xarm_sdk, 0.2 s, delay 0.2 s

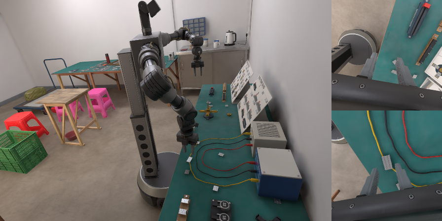R 237 -510 65, 1 0 -100, 89 -46 1, 37. L 408 330 231, 1 0 -100, 98 -17 1, 42. Base. Camera 218 -1349 780, -8 88 -46, 99 2 -13
right.set_servo_cartesian([236.9, -510.0, 65.4, 179.7, -0.1, 62.6])
right.set_gripper_position(284)
left.set_servo_cartesian([407.8, 330.4, 230.8, 179.7, 0.2, 80.1])
left.set_gripper_position(321)
base.move(0.0, 0.0, 0.0)

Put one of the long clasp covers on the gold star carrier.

right.set_servo_cartesian([238.1, -508.6, 63.6, 179.7, -0.1, 62.5])
left.set_servo_cartesian([408.1, 330.5, 230.6, 179.7, 0.2, 80.1])
